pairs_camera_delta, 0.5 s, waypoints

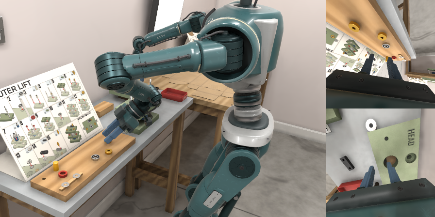R -130 -126 1732, -7 90 42, -89 -25 38, 35. L -195 97 1194, -73 67 10, 29 44 -85, 38. Base. Camera 687, 7 -90 -43

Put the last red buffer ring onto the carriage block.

R: position x=+0 y=+0 z=+0 | L: position x=-125 y=+75 z=-111 rotation rx=+1.8 ry=-23.8 rz=-11.3
